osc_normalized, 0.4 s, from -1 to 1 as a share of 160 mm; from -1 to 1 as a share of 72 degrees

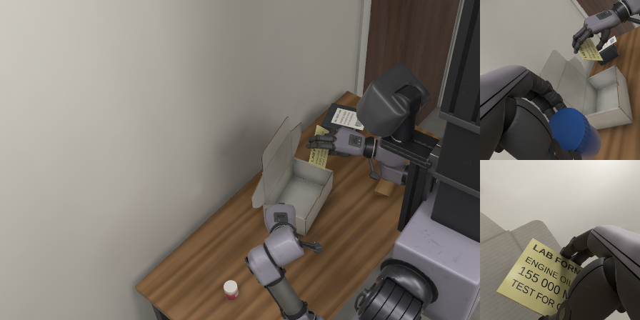R 525 -293 233, 86 13 -48, 35 53 77, 66, tips 15 8 124, 25 92 125, 5 85 125, -12 42 56, -28 40 51. L 416 52 306, 26 -19 -95, -54 79 -30, 47, tips 15 -13 125, 23 -76 125, 5 -74 125, -12 -43 56, -28 -40 51. Base. Camera -160 837 1702, 44 -49 -75, -80 -60 -8

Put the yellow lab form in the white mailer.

[0.000, 0.000, 0.000, 0.000, 0.000, 0.000, -0.06, 0.000, 0.000, 0.000, 0.000, 0.000, 0.000, 0.000, 0.000, 0.000, 0.000, 0.000, 0.000, 0.000, 0.000, 0.000, 0.000, 0.000, 0.000, 0.000, 0.000, 0.000, 0.34, 0.000, 0.000, 0.000, 0.000, 0.000, 0.000, 0.000, 0.000, 0.000, 0.000, 0.000, 0.000, 0.000, 0.000, 0.000, 0.045, -0.084, -0.018]
